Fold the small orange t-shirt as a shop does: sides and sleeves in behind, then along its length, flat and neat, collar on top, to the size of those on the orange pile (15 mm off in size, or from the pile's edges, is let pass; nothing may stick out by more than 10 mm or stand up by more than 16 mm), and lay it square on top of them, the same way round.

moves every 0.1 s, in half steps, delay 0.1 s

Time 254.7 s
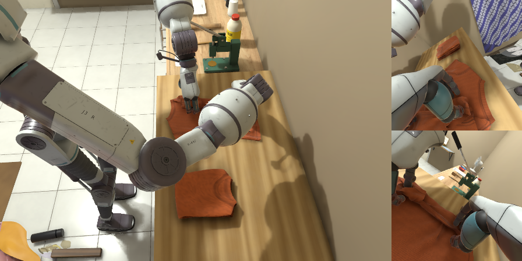C553 R541720451501600504493496600028t521534653i530582654m505582654e474649338 L491720450500600510472491595031t521468653i530416654m506416654e451612565

R501466484 L506470481
R504462480 L507466485
R502460480 L504462491
R502462480 L503462494
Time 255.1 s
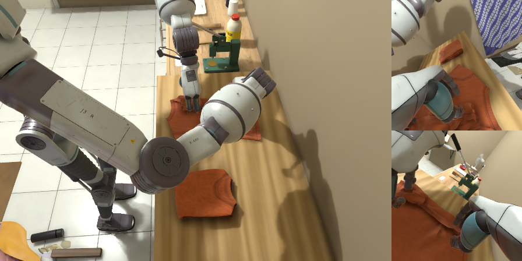C553 R541713447501600501493499600029t521533653i530583654m505583654e476644334 L492713446499600509472491596031t521468653i530416654m506416654e453609564

R500476488 L502478498
L500494500
hold
hold
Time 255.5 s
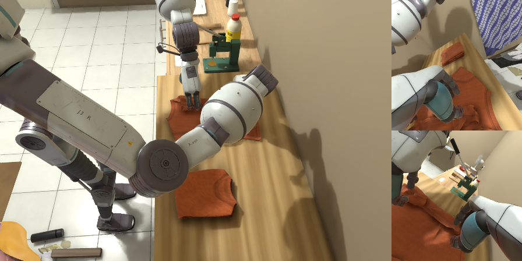C553 R541709444500600501493499600029t521533653i530583654m505583654e476643331 L492709446499600509472491596031t521468653i530416654m506416654e453607565

hold
hold
R498500498
hold
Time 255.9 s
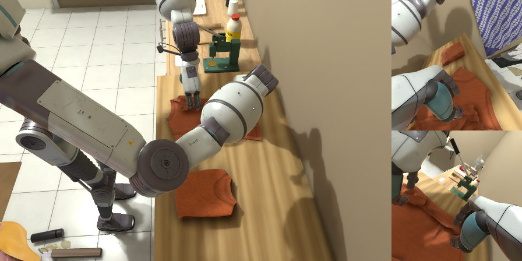C553 R541709444500600501493499600029t521533653i530583654m505583654e476642331 L492709446499600509472491596031t521468653i530416654m506416654e453607565

R500502500
hold
hold
hold
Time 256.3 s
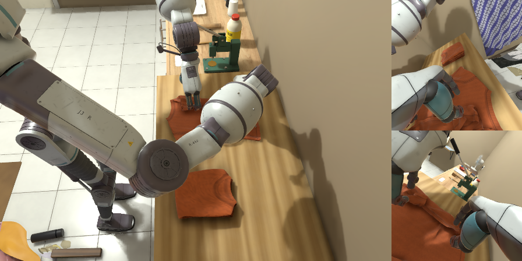C553 R541709444500600501493499600029t521533653i530583654m505583654e476643331 L492709446499600509472491596031t521468653i530416654m506416654e453607565

L499500508500502500500t500496500i500503500m500503500
L495502517498504500500t500494500i500504500m500505500
L491504525498506500500i500504500m500505500
L491506529498508500500t500498500i500501500m500501500
L490508531496508501500t501490498i500507499m500503499
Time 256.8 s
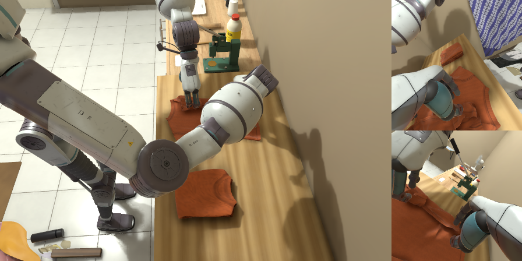C553 R541709444500600501493499600029t521533653i530583654m505583654e476643331 L491710449500600508475492596022t521463653i530420654m506420654e451606567

L491512529496508501500t500499500i500502500m500501500e483488517
L491516529496508501500t500495499i500504499m500503499e485490514
L491518527498508500500t500504501i500498501m500500501
L492522523498508500500
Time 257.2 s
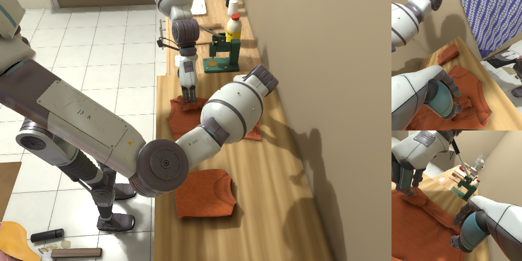C553 R541709444500600501493499600029t521533653i530583654m505583654e476642331 L489712455500600505481495598015t522458652i530424654m506422654e447603571

L492526521496508501500t500504501
L495526517496508501500
L496528511496510501500
L499528508498508500500
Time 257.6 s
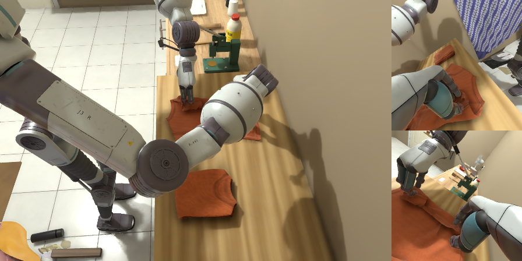C553 R541709444500600501493499600029t521533653i530583654m505583654e476643331 L487717460500600502487498599019t522461653i530422655m506422655e444605572

L499526506498506500500
L499522504498506500500
L500518502498504500500
L500510500
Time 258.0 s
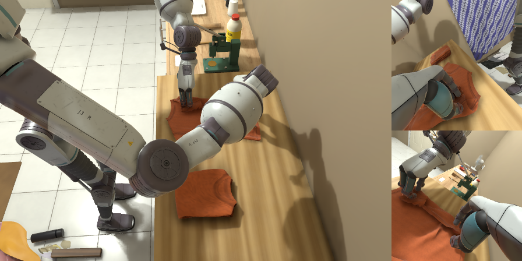C553 R541709444500600501493499600029t521533653i530583654m505583654e476642331 L487723461500600501492499600019t522462653i530422655m506422655e444608572

hold
L500502500
hold
Lm500500499
hold
L500502500
L500504500500500502500i500500499
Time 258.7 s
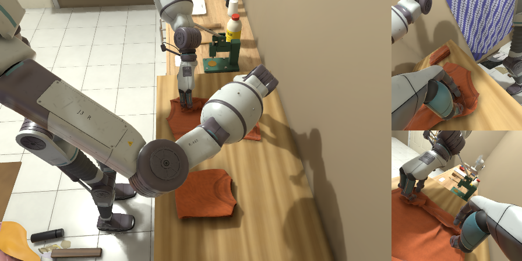C553 R541709444500600501493499600029t521533653i530583654m505583654e476643331 L487724461500600500493500600019t522462653i530422655m506423654e444609572

L500506500
hold
Lm500499501
hold
L500504500i500500501
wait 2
Lm499498501
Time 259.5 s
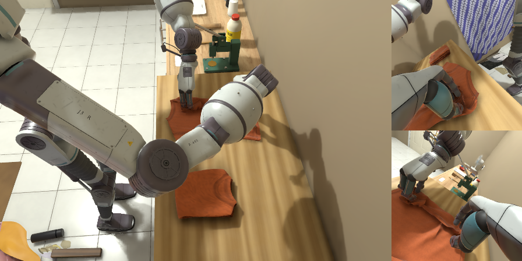C553 R541709444500600501493499600029t521533653i530583654m505583654e476643331 L487725461500600500493500600018t521462653i530423655m506423654e444610571

Lm499498502
Li501499500
hold
L500504500500502500500t500502499i500497500m500495501
L500504498496502499500t500503499i500497500
L501504496496500499500t500504500i500496500m500494501
L501504496i500495500m501493501
